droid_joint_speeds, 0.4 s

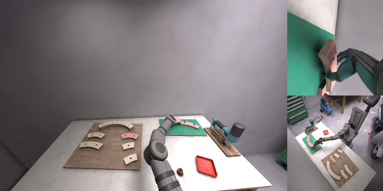R joints 155 -74 110 67 92 26 -89, 708 -162 60, 23 -67 -71, 94 33 0, 38, tips 13 15 104, 18 66 105, 4 66 105. Torso joints 466. Base. Camera 32 152 670, 90 -6 -44, -7 -100 0

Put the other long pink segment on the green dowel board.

[0.01, -0.02, 0.03, 0.00, 0.05, -0.04, -0.05, 0.72, 0.000, 0.000, 0.000, 0.000, 0.000, 0.000, 0.000, 0.000, 0.000, 0.000, 0.000, 0.000, 0.000]
